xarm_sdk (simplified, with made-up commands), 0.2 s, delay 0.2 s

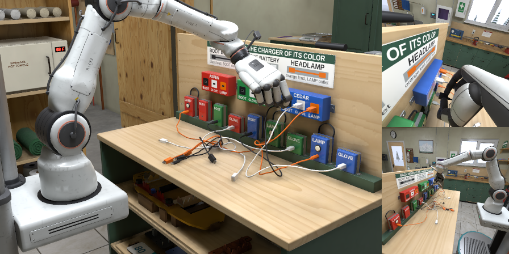R 723 -134 193, 38 -3 -92, -8 -100 0, 3, tips 26 48 154, 26 82 156, 9 64 88, -14 62 79, -31 59 71. Base. Camera -312 -1111 570, 55 78 -30, 81 -58 -2
arm.set_servo_cartesian([723.1, -134.0, 192.9, -179.9, -22.6, -4.8])
arm.set_gripper_position(22)
arm.move_thumb(26.0, 48.5, 154.4)
arm.move_index(25.6, 82.2, 156.5)
arm.move_middle(9.3, 64.2, 87.8)
arm.move_ring(-14.2, 61.5, 78.7)
arm.move_little(-31.5, 59.4, 71.2)
base.move(0.0, 0.0, 0.0)

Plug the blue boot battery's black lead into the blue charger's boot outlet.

arm.set_servo_cartesian([722.1, -134.1, 194.4, -179.9, -22.9, -4.5])
arm.set_gripper_position(0)
arm.move_thumb(27.0, 58.5, 149.3)
arm.move_index(27.6, 73.2, 151.4)
arm.move_middle(9.3, 64.2, 88.8)
arm.move_ring(-14.3, 61.7, 78.5)
arm.move_little(-30.5, 59.4, 72.2)
